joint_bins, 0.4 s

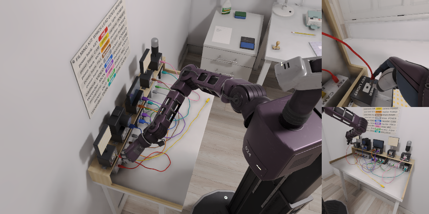R joints 18 66 -52 107 -3 -31 14, 492 -312 962, 56 -47 -68, 64 77 0, 0, tips 12 33 104, 14 52 106, 6 37 57, -8 34 51, -16 30 48. Torso joints 823. Base. Camera 556 296 2048, -22 -58 -78, -93 36 0

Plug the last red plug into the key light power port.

135 122 120 105 136 149 120 0 128 128 128 128 128 128 128 128 128 128 128 128 128 128 128 128 128 128 128
